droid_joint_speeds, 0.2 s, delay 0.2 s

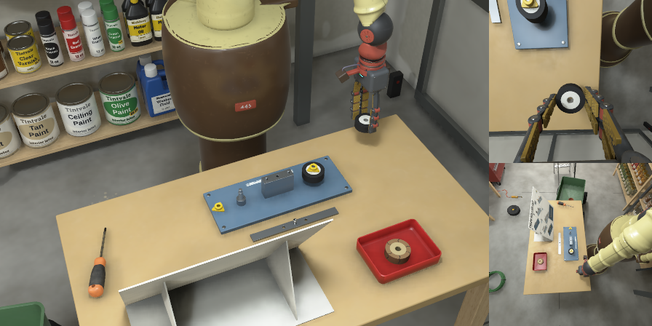R joints -40 13 47 101 2 18 -58, 372 288 102, 1 2 -100, -99 -10 -1, 56. Torso joints 384. Base. Camera 1492 -328 1166, -70 17 -70, 28 96 -4

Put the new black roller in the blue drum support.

[0.56, -0.13, 0.03, 0.15, 0.02, -0.04, -0.59, 0.62, 0.000, 0.000, 0.000, 0.00]
